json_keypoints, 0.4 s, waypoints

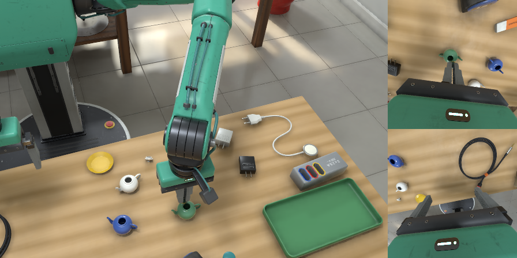R 588 -31 165, 0 0 -100, 0 -100 0, 110. L 694 313 72, -1 0 -100, 0 -100 0, 5. Camera 1091 167 806, -60 24 -76, 30 95 6
{"right": {"points": [588.3, -30.4, 284.7, 588.1, 34.4, 164.6, 588.0, -95.6, 164.8]}, "left": {"points": [695.1, 313.6, 191.6, 694.3, 300.9, 71.6, 694.3, 325.5, 71.5]}}

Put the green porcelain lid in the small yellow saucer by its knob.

{"right": {"points": [588.0, -30.8, 284.8, 587.9, 34.1, 164.7, 587.8, -95.9, 164.9]}, "left": {"points": [584.6, 211.0, 208.6, 583.7, 198.2, 88.6, 583.7, 223.4, 88.6]}}
